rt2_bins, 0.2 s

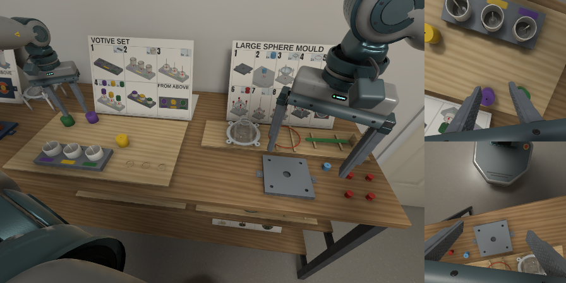R 443 -3 1097, 0 0 -100, 0 100 0, 128. L 416 753 958, -1 -1 -100, -73 69 0, 55. Base. Camera 126 41 1407, 61 32 -72, 47 -88 0

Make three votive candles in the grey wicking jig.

0 128 128 128 128 128 128 0 143 131 126 128 127 127 145 128 128 128
